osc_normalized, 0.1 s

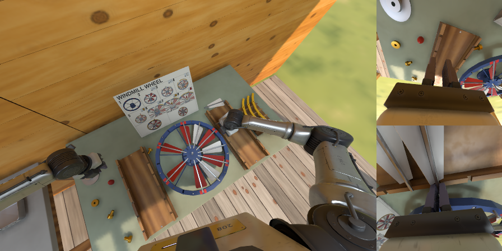R 403 -290 64, 0 0 -100, -96 -27 0, 6. L 352 353 195, 0 -1 -100, 39 -92 1, 18. Base. Head -15 69. Camera 214 -15 801, 35 -9 -93, -26 -97 0

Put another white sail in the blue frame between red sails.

[-0.015, 0.073, 0.096, 0.003, 0.000, 0.138, 0.99, 0.000, 0.000, 0.000, 0.000, 0.000, 0.000, 0.62, 0.000, 0.000, 0.000, 0.000, 0.000]
